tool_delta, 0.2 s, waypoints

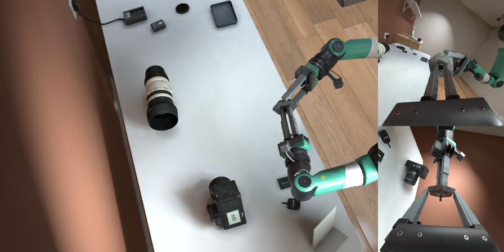R 90 1309 990, -67 5 -74, 0 -100 -7, 65. L 87 1312 959, -8 -7 99, 87 -49 4, 12. Base. Camera 1562, -13 81 58, 99 15 0

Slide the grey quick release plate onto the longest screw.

R500500500500500500515 L500500501500500500488 B500500500
